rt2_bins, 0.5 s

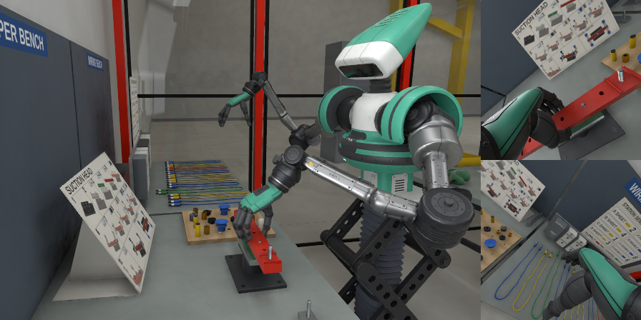R 377 -480 304, 0 -1 -100, 100 0 0, 96, tips 15 -12 123, 21 106 124, 4 106 125, -13 107 122, -28 104 102. L 467 178 94, 0 -2 -100, -100 1 0, 35, tips 15 -21 124, 21 -71 126, 4 -71 125, -12 -72 122, -28 -67 109. Base. Camera 687 1006 463, -21 -96 -20, -98 22 1

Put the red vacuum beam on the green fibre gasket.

0 128 128 128 128 128 128 0 128 128 128 128 128 128 128 128 128 128 128 128 128 128 128 128 128 119 128 128 128 202 128 128 128 128 128 128 128 128 128 128 128 128 128 128 128 128 128 128
